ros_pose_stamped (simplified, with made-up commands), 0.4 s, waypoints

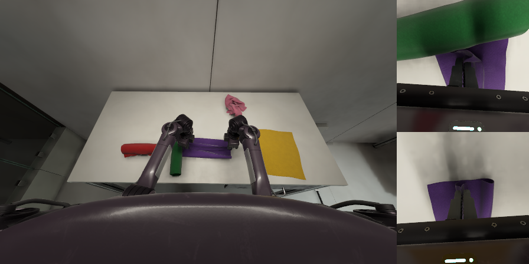R 468 -180 923, -8 1 -100, -99 6 8, 2. L 474 66 919, -9 0 -100, 95 -30 -8, 2. Base. Head 0 58. Camera 125 -1 1642, 53 0 -85, 0 -100 0
right_pose: {position: {x: 0.4675, y: -0.1797, z: 0.9232}, orientation: {x: 0.686, y: -0.726, z: -0.032, w: 0.028}}
right_gripper: {position: 0.0025}
left_pose: {position: {x: 0.4738, y: 0.0662, z: 0.9188}, orientation: {x: -0.807, y: -0.589, z: 0.035, w: 0.025}}
left_gripper: {position: 0.0019}
base: {forward: 0.0000, left: 0.0000, turn_left: 0.000}
head: {pan: 0.000, tilt: 1.013}

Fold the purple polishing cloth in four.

right_pose: {position: {x: 0.4878, y: -0.1813, z: 0.9051}, orientation: {x: 0.686, y: -0.726, z: -0.036, w: 0.037}}
right_gripper: {position: 0.0032}
left_pose: {position: {x: 0.4927, y: 0.0664, z: 0.9020}, orientation: {x: -0.807, y: -0.588, z: 0.041, w: 0.033}}
left_gripper: {position: 0.0000}
base: {forward: 0.0002, left: 0.0001, turn_left: 0.000}
head: {pan: 0.000, tilt: 0.997}
